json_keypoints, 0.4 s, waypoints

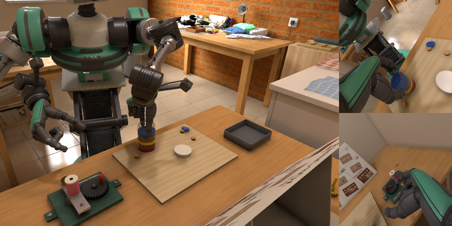R 607 -77 113, 43 80 -42, 83 -53 -16, 47, tips 15 5 124, 15 89 125, 6 44 74, -10 40 66, -22 39 60. L 561 129 81, -1 -1 -100, 99 -11 0, 46, tips 16 -17 124, 24 -77 125, 6 -78 125, -10 -43 56, -22 -42 51. Base. Camera 1195 -14 478, -84 28 -47, 30 95 4
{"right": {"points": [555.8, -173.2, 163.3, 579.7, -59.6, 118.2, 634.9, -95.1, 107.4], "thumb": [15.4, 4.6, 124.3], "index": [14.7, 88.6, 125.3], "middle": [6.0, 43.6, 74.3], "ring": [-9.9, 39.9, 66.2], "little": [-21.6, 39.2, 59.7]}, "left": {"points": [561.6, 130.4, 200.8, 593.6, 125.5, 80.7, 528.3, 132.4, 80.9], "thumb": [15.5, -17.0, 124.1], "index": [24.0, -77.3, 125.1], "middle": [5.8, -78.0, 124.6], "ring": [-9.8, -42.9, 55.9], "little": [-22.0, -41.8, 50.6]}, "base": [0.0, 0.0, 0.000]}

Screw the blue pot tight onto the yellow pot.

{"right": {"points": [556.6, -172.9, 163.0, 580.5, -59.3, 117.8, 635.8, -94.8, 106.9], "index": [14.5, 89.2, 125.1], "middle": [6.0, 43.4, 74.7], "ring": [-9.8, 40.0, 66.6], "little": [-20.5, 39.2, 59.7]}, "left": {"points": [563.3, 130.5, 201.1, 593.8, 126.0, 80.8, 530.4, 132.8, 81.4], "thumb": [15.0, -16.4, 124.1], "index": [24.4, -77.8, 125.1], "middle": [6.1, -78.6, 124.7], "ring": [-10.0, -42.3, 56.2], "little": [-21.6, -41.9, 50.5]}}
